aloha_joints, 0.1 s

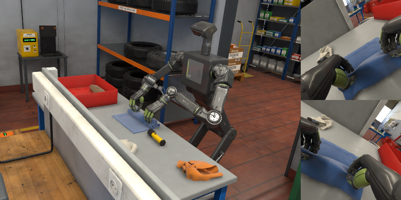R joints 39 30 -51 116 20 -83 62, 490 -80 895, 8 17 -98, 100 -1 8, 4, tips 16 39 121, 21 57 124, 4 58 124, -13 56 122, -28 58 109. L joints 37 28 -49 116 19 -84 60, 487 70 895, 8 -18 -98, -100 1 -8, 12, tips 16 -35 123, 20 -62 125, 4 -63 125, -13 -60 122, -27 -61 109. Torso joints 432. Base. Camera 1439 1481 1670, -52 -78 -36, -84 53 8
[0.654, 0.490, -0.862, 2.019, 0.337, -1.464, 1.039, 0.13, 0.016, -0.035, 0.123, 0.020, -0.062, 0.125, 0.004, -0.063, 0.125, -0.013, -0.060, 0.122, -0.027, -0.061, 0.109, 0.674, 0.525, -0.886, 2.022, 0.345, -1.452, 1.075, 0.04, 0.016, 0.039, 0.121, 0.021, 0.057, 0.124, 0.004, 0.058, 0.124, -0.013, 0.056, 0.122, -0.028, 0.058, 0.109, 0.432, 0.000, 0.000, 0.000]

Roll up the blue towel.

[0.729, 0.456, -0.839, 1.932, 0.511, -1.563, 1.008, 0.00, 0.015, -0.038, 0.122, 0.020, -0.058, 0.124, 0.004, -0.061, 0.124, -0.013, -0.058, 0.122, -0.027, -0.059, 0.109, 0.735, 0.489, -0.855, 1.942, 0.510, -1.539, 1.025, 0.08, 0.015, 0.035, 0.123, 0.021, 0.058, 0.125, 0.004, 0.058, 0.125, -0.013, 0.056, 0.122, -0.028, 0.058, 0.109, 0.431, 0.000, 0.000, 0.000]
